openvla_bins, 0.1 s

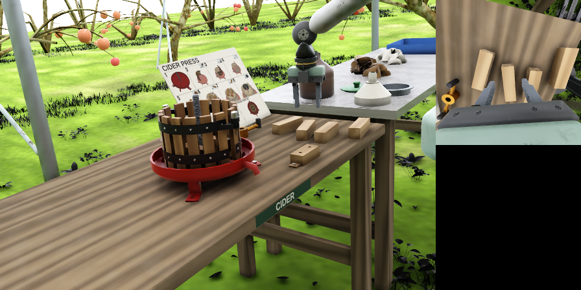R 292 -134 1457, 10 95 30, 91 4 -42, 58. Base. Camera 445, -10 -95 -30

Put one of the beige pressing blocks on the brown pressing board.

129 135 130 128 128 128 135 128 128 128
